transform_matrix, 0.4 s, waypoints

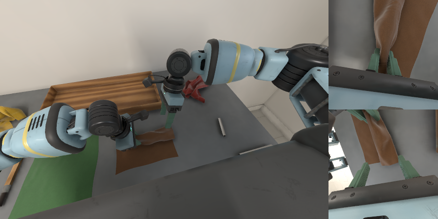R 420 -90 106, -25 25 -94, 97 -1 -26, 70. L 392 33 38, 10 -25 -96, -99 2 -11, 18. Base. Head -14 52. Camera 161 -19 498, 60 -15 -78, -25 -97 0
right matrix: 0.071 0.967 -0.246 0.420 0.968 -0.007 0.253 -0.090 0.243 -0.256 -0.936 0.106; gripper: 0.070
left matrix: -0.041 -0.994 0.099 0.392 -0.969 0.015 -0.248 0.033 0.245 -0.106 -0.964 0.038; gripper: 0.018
base: 0.000 0.000 0.000
head: -0.250 0.901

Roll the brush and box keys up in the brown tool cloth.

right matrix: 0.071 0.967 -0.246 0.420 0.968 -0.007 0.252 -0.090 0.242 -0.256 -0.936 0.106
left matrix: -0.090 -0.952 0.292 0.386 -0.968 0.014 -0.250 0.034 0.234 -0.305 -0.923 0.037; gripper: 0.016
